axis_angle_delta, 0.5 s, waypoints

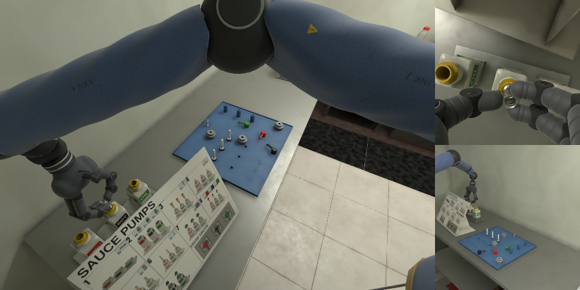R 906 89 161, -20 -6 -98, -22 98 -1, 6, tips 0 -16 159, 15 13 160, -15 11 160. Base. Camera 479 161 729, 35 -58 -74, -85 -52 1

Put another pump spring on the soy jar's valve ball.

position: 0.2 0.0 -0.5; rotation: 0.24 -0.97 0.00 2.1; gripper: 0.4; thumb: 0.0 0.1 0.0; index: 0.0 0.0 0.0; middle: 0.0 -0.1 -0.1
base: 0.0 0.0 0.0
